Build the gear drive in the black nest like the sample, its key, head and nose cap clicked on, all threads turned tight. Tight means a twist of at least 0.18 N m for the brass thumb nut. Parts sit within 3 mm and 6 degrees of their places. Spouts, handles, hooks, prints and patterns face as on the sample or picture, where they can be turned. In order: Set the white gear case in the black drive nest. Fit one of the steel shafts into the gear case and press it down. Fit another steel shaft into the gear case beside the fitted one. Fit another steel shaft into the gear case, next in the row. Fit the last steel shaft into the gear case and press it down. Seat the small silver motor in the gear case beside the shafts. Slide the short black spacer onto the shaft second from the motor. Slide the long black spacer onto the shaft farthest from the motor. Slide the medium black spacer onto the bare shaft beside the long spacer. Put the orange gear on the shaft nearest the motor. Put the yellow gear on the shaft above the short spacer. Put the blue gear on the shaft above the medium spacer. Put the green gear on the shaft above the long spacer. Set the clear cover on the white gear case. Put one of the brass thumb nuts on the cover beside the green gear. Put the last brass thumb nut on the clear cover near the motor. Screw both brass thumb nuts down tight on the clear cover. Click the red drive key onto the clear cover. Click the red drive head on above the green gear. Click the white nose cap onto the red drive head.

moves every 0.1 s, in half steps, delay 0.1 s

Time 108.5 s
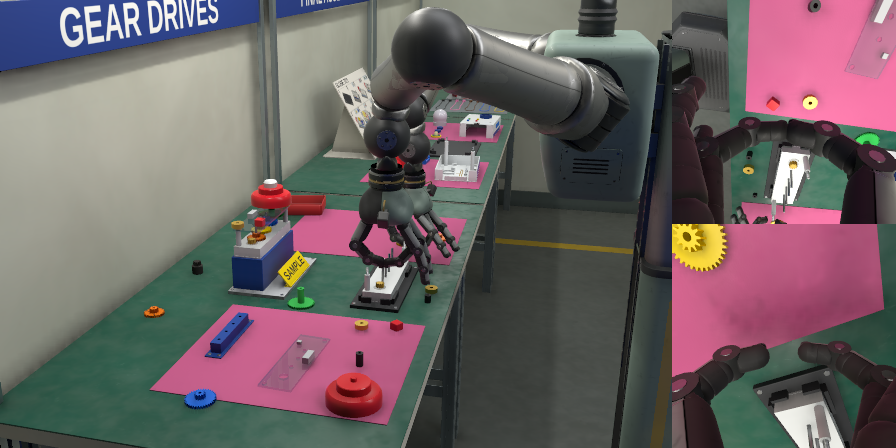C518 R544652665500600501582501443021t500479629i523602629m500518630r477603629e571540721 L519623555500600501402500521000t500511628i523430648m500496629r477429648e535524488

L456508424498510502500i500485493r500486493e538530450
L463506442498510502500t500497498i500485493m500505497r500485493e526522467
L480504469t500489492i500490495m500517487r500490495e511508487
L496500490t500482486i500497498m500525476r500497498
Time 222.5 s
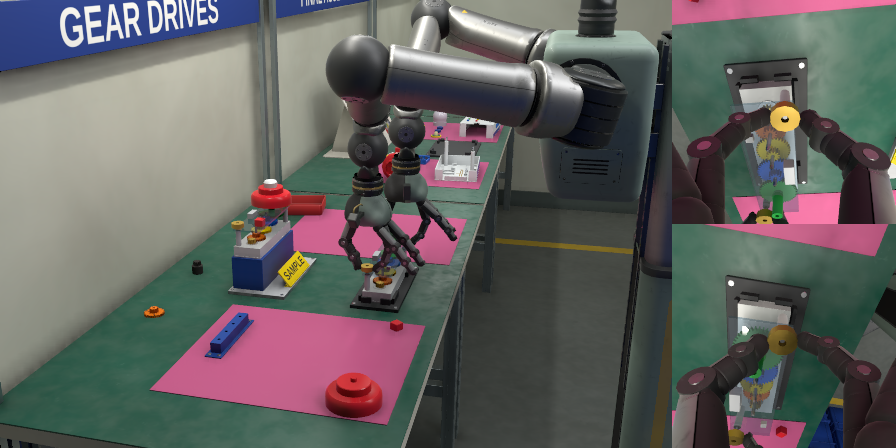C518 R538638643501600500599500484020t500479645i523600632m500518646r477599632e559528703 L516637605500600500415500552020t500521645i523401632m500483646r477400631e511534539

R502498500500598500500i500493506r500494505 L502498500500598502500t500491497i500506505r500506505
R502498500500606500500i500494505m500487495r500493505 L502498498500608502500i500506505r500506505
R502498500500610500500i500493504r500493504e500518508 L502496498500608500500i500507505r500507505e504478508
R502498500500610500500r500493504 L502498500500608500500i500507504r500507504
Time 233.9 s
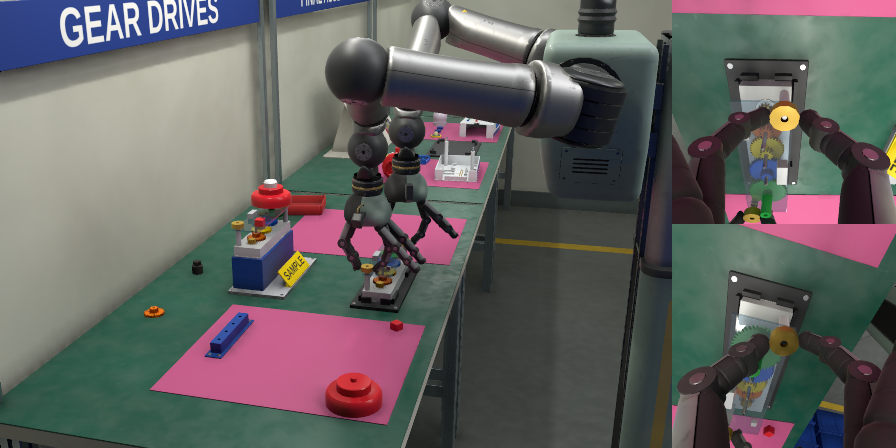C518 R538638644500600500600500503022t500479645i523598633m500519647r477602629e559526702 L516637605500600501406500535022t500522645i523398630m500482647r477397629e511535539

R502498500500548500500i500495504r500494505 L502498500500550500500i500506505r500506505e502486506
R502498500500576500500t500509497i500495504r500494505 L502498500500576500500t500489497i500506505m500513495r500506505
R502498500500600500500i500497502r500494505 L502498500500598502500i500506505r500506505
R502498498500608500500i500498502r500493505e498518506 L502498500500608500500i500507505r500507505
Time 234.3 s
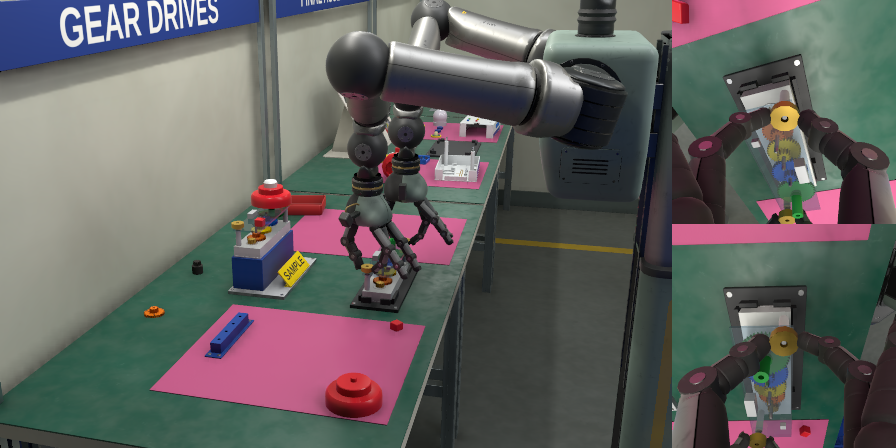C518 R538638644501600500591499459020t500480645i523592638m500518646r477595635e559530704 L515637605500600500431500573020t500520645i523404635m500483647r477405635e512531540

R502498498500610500500i500498501m500487496r500493504 L502498498500610500500t500491497i500507505r500507504
R500498498500610500500i500498501r500493504 L500498498502610500500m500514495r500506504e506476510
R500498500500610500500r500493504 L502498500502610500500i500505503r500507504
R502498500500610502500r500493504e500514504 L502498500500610500500i500503502r500507504
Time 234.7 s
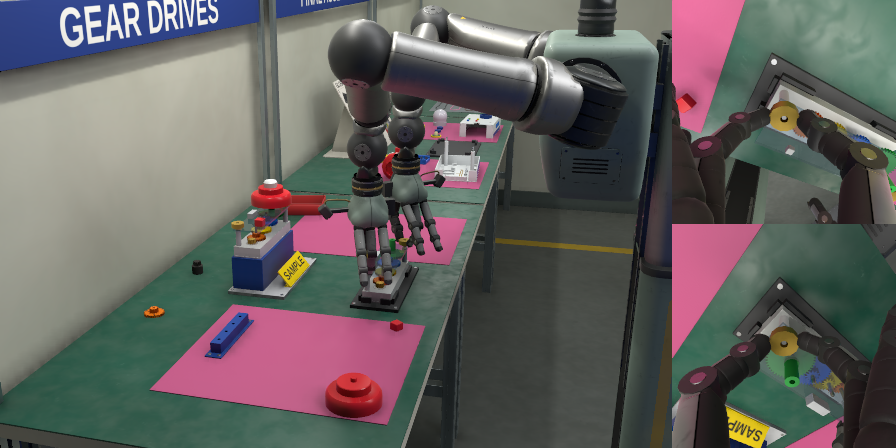C518 R538638644501600500531500405020t500480645i523586642m500518646r477587640e559534706 L515637605500600501507499600020t500520645i523411640m500482647r477412640e513526542

R502498500500602500500r500493504 L502498500500602500500
R502498500500564500500r500494503 L502498500500564500500i500502501r500504502
R502498500500524500500 Li500501500r500503501
hold
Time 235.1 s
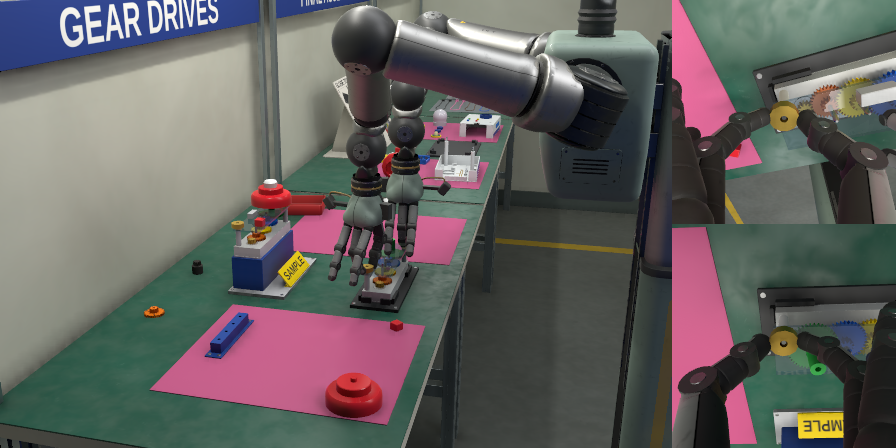C518 R538638644500600500472500404020t500480645i523584643m500518646r477580644e559535706 L515637605501600500562500579020t500520645i523415642m500482647r477419644e514524543

Li500502501r500503501
Rt500506498i500504498m500491497 Lt500493497m500511496
R502498500500496500500t500502499i500501499m500497499 Lt500498499i500501501m500504499r500499500
R502498500500490500500t500499500i500499500m500501500 L502498500500492500500t500501500i500499500m500499500
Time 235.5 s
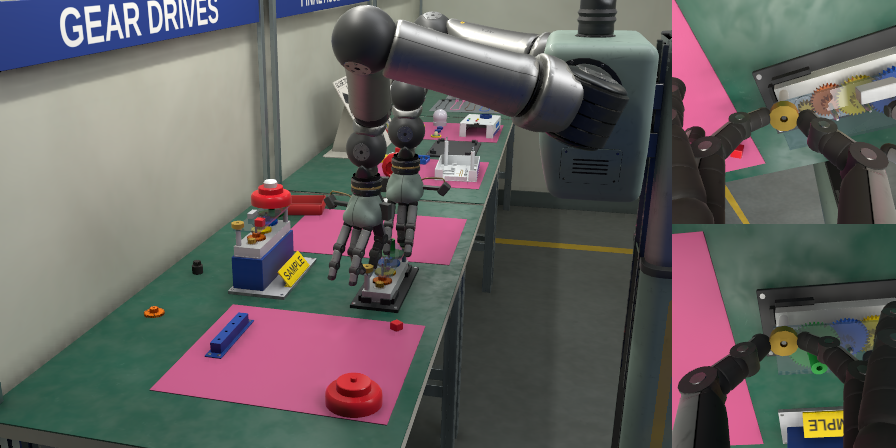C518 R538638644500600500473500404020t500480645i523585642m500518646r477578645e559535706 L515637605501600500562500579020t500520645i523416643m500482647r477421645e514524543

R502498498502468500500i500499501 L502498500500466500500i500499499
R502498498502440500500t500499500i500497502m500501500 L502498500500440502500t500501500m500499500
R502498500500416500500t500499500m500501500e500484494 L502498500500416502500t500501500e496514494
R502498500500400500500t500497500i500503498m500503500r500505498 L502500498500398500500t500503500m500498500
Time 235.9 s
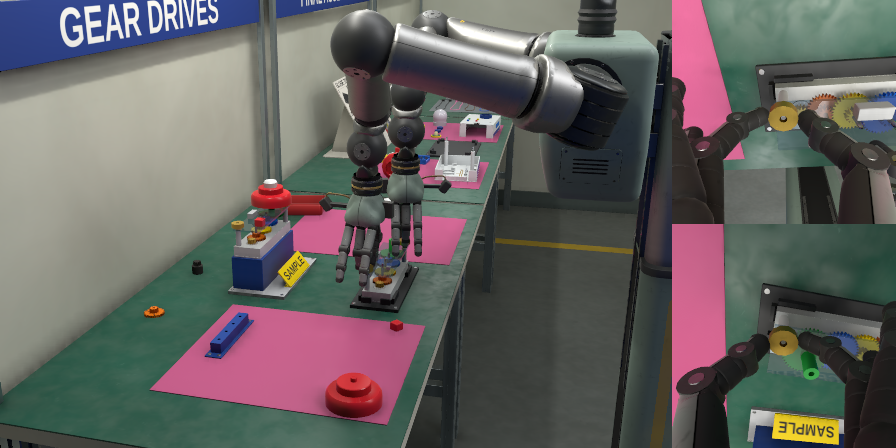C518 R538638644501600500514500401023t500478645i523583644m500520647r477578645e559533705 L515637605500600500524500597024t500521645i523416642m500480647r477420644e513526542

R502498500500392500500t500497500m500503500 L502500500500392500500t500505500m500496499
R504500500500390500500t500497500i500505497e500484492 L502498500500392500500
R502498500500390500500t500499500i500508495r500508495 L502498500500390500500t500502500i500494497r500493496
R502498500500392500500i500511492r500511493 L502498500500390500500i500489493m500499500r500487492e496518494
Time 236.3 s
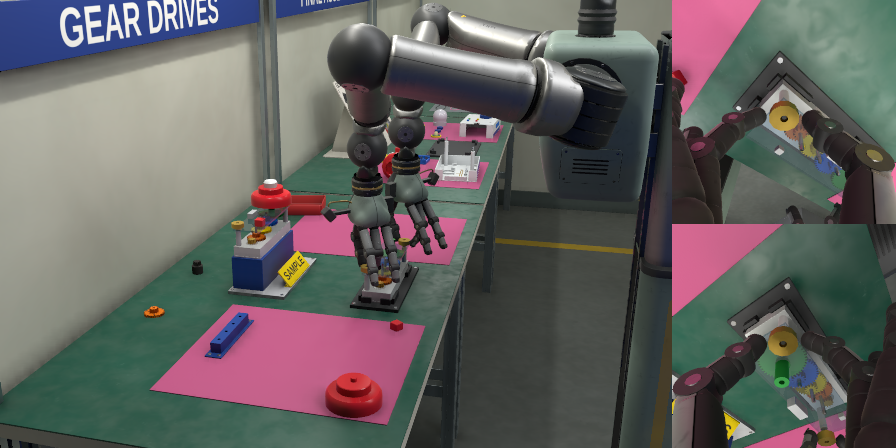C518 R538638644501600501583500444029t500475645i523588640m500522647r477584642e559529704 L515637605500600501445500583031t500525645i523414641m500477646r477419644e512531540

R504500498500390500500i500508494r500513492 L502500500500390500500i500487491r500483489
R504500500500398500500r500513491e500482490 L502498500500400500500m500501500r500487491
R502498500500438500500i500504497r500509493 L502498500500438500500t500499500i500492493r500490492
R502498500500478500500r500506495 L502498500r500494495
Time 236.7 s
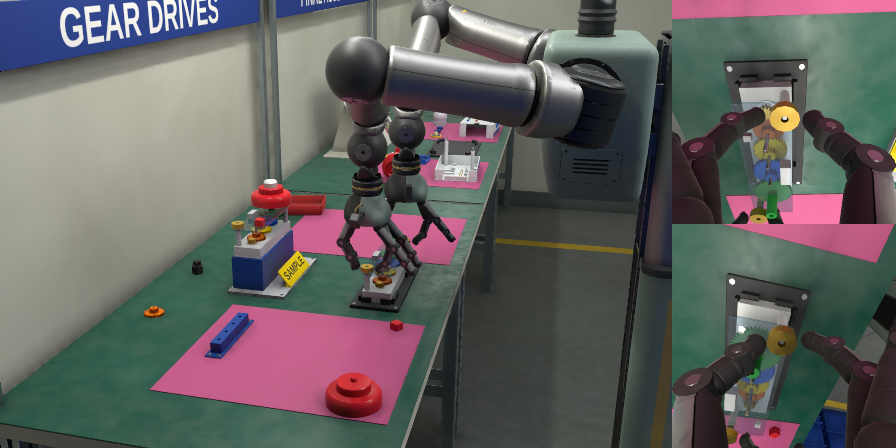C518 R538638644501600501600499509029t500475645i523594637m500523647r477599632e559526702 L515637605500600501404500529031t500525645i523401633m500477646r477402633e511535538

Ri500509492 Li500496497r500496496
R502498500i500507494r500503497 L504500500498500500500r500497498
Ri500504497
Ri500504496r500501499 L502498500
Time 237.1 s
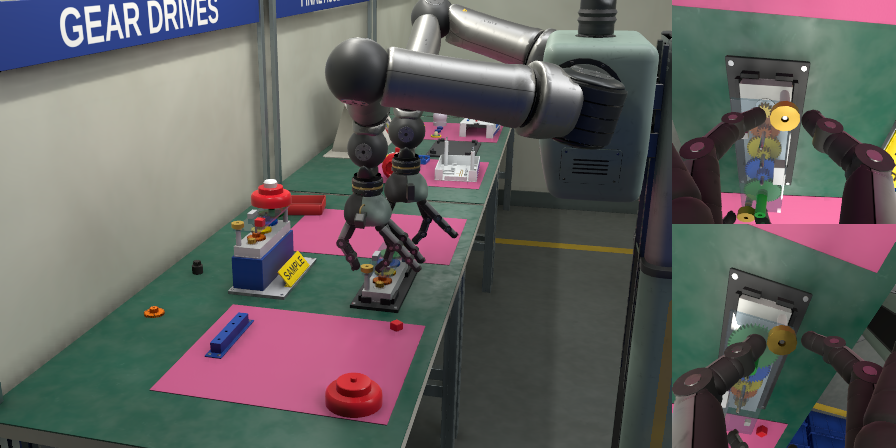C518 R538638644501600500600499510029t500475645i523600632m500523647r477601631e559526702 L515637605500600500404500528030t500525645i523397629m500477646r477397629e511535539

Rt500502500m500498500 Lt500498500m500501500
R502500500500502500500t500505500m500495500 L502498498500504500500t500494500m500505500
R502500500500506500500m500495500 L502498500500506500500
R502498500500508500500t500505500m500495500 L502498500502506500500t500494500m500505500
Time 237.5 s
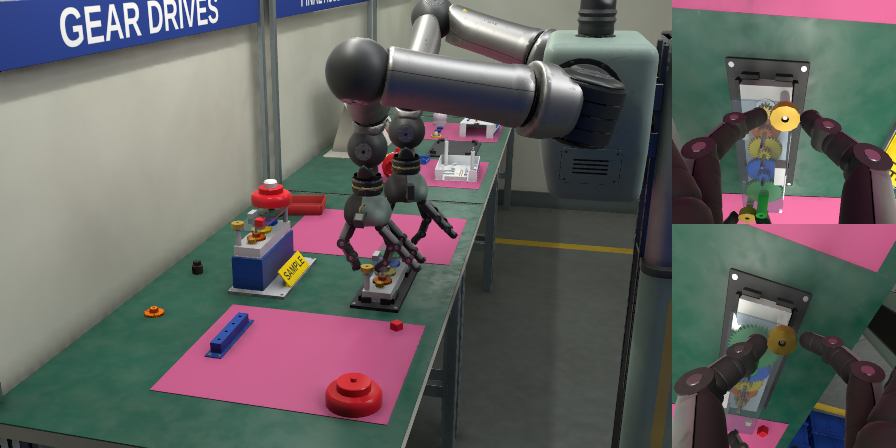C518 R538638644501600500600499508023t500478645i523602629m500519647r477601631e559526702 L515637605500600500405500530023t500521645i523398629m500480646r477397629e511535539

R502498500500506500500t500499500m500495500 L502498500502508500500t500500499m500501500
R502498500500506500500t500502499m500498499 L502498500500508500500t500497498m500505498
R502498500500510500500t500505498i500498502m500493497r500501499 L502500500500510500500t500493497i500503503m500510496r500503503
R502500500500528500500t500509497i500495504m500489495r500497502 L502500500500526502500t500490497i500506505m500513495r500507506
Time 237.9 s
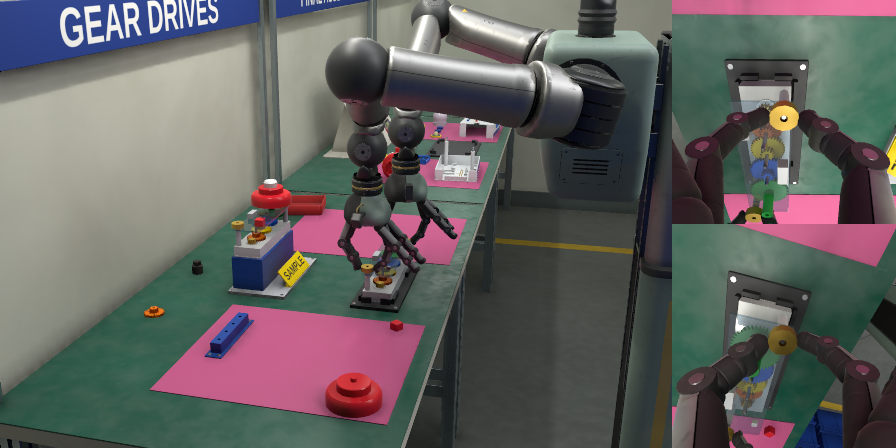C518 R538638644501600500600499502021t500479645i523602629m500517647r477601631e559526702 L515637605500600501407500536021t500520645i523398630m500482646r477398630e511535538

R502498500500550502500t500510497i500494505m500487495r500494505 L502498500500548502500i500506505m500512496r500508506e502486508
R502498500500576502500i500494505m500488496r500493506 L502498498500576500500i500506505r500507506
R502498500500598500500i500494505r500495504e498516504 L502498498500598500500i500506505r500506505
R502498500500608500500i500493505r500496503 L502498500500608500500t500492497i500506505r500507504
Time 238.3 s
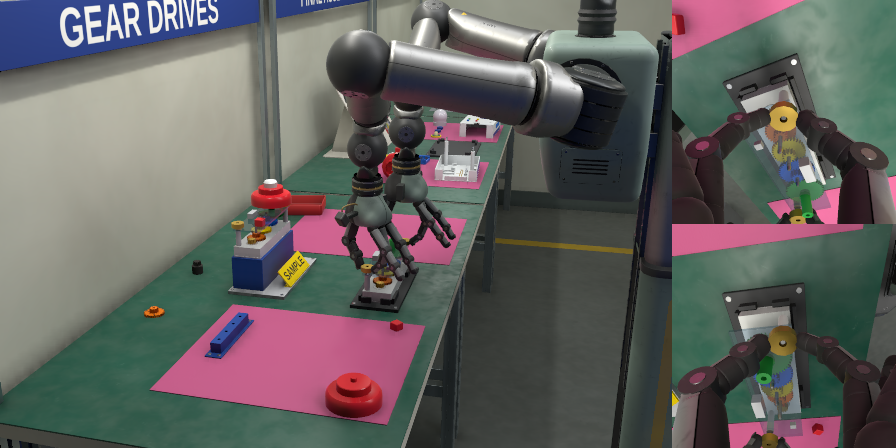C518 R538638644500600500586500449019t500480645i523596635m500517646r477593637e559529704 L515637605500600501439500579019t500519645i523405636m500482646r477406636e512531540

R502498500500608500500t500508497i500493504r500497502 L502498500500610500500i500506504
R502498500500608500500i500493504r500497502e500516506 L502498498500608500500e504478510
R500498500500608500500i500493504 L500498498500608500500
R502498500500608500500i500493504m500487495r500498501 L500498498500608500500
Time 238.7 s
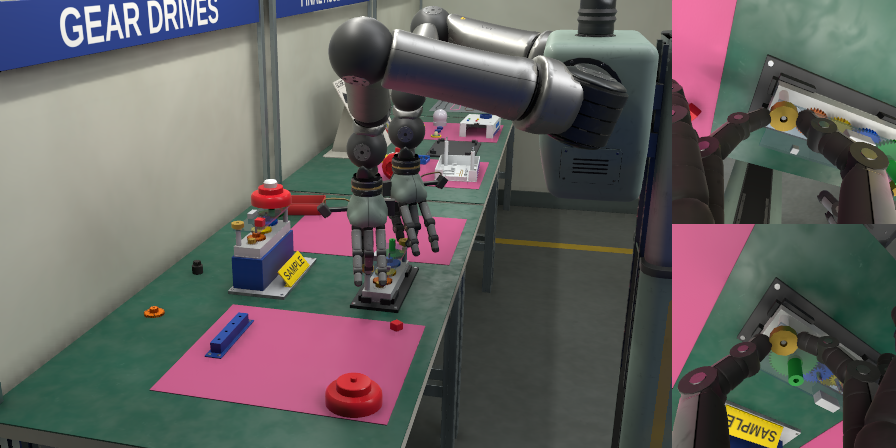C518 R538638644500600500521500402019t500480644i523587640m500517646r477589640e559533705 L515637605500600500518500598019t500519645i523414642m500482646r477416643e513527542

R502498500500602500500 L502498500502602500500
R502498500500562500500t500507498i500494503r500498501e500506502 L502498500502562500500
R502498500500522500500i500494503r500497502 L502498500500522500500
hold
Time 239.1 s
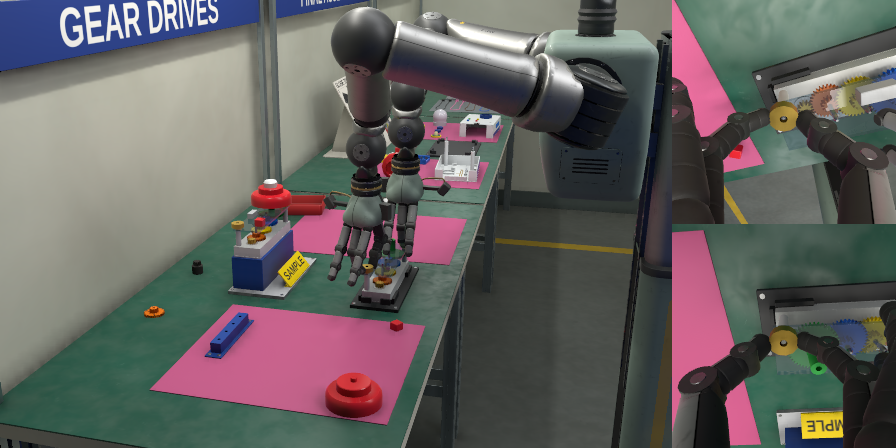C518 R538638644500600500472500404019t500480645i523580644m500517646r477587641e559535706 L515637605501600500562500578019t500519645i523415643m500482646r477417643e513524543

hold
R502498500500498500500t500504499i500501500m500494498r500499500 L502498500500498502500t500496499i500498499m500506498r500497498
R502498500500490500500t500500499i500502499m500499500r500501499 L502498498500490502500t500501500i500499500m500501500r500499500
R502498500500466500500t500499500m500501500 L502498498500466500500m500499500e500502498
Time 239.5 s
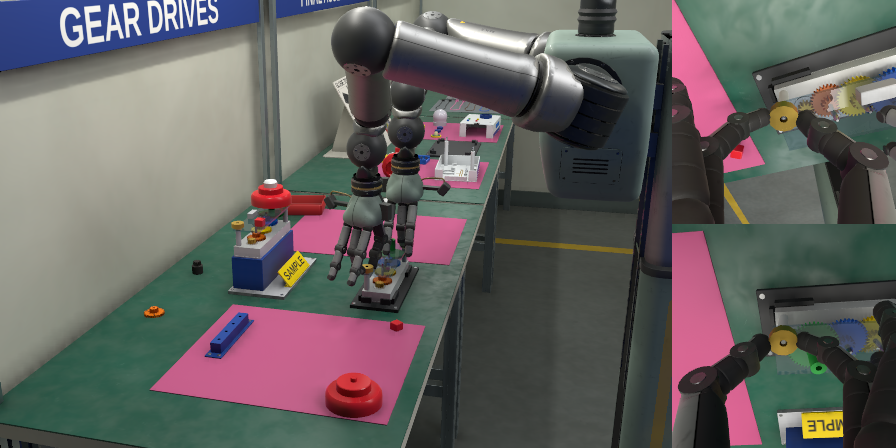C518 R538638644501600500476500403020t500480645i523579645m500518647r477584642e559535706 L515637605500600500559500580021t500520645i523415642m500482646r477417644e513524543

R502498500500440500500r500502499 L502498500500440500500
R504498500502416500500t500499500m500501500 L502498500500416500500t500501500i500501500m500499500
R504498498500400502500t500499500e497484488 L502498500500400500500t500501500i500499500m500499500
R502498498500392500500t500496500m500502499 L502500498500392500500t500503500i500498499m500498500r500497498
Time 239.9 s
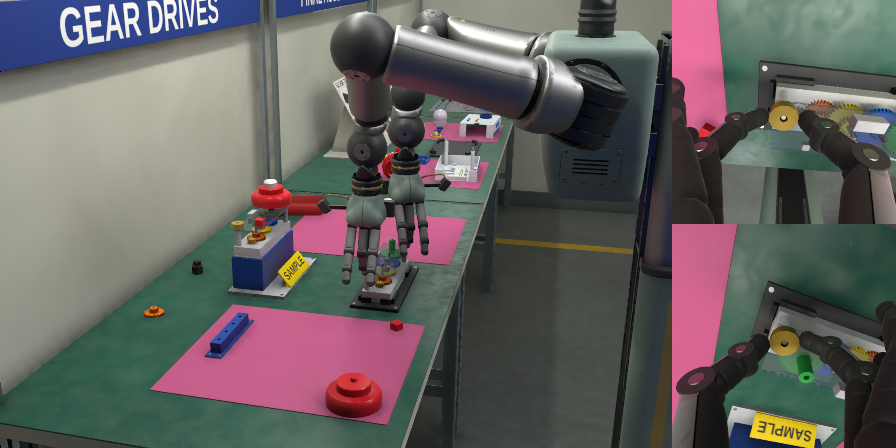C518 R538638644500600500534500406024t500478645i523580644m500520647r477587641e559533705 L515637605500600500504500600024t500522645i523416643m500480646r477416643e513527541

R502498500500390500500 L502498498500390500500i500499500
R502498500500392500500t500498500i500508496r500505497e500482492 L502498500500390500500i500498499m500499500r500498499e496520494
R502498500500392500500i500513492m500502500r500510493 L502498502500390500500i500494496r500493496
R502500500500390500500i500514492r500512491e500480490 L504500500500390500500i500492494r500490493
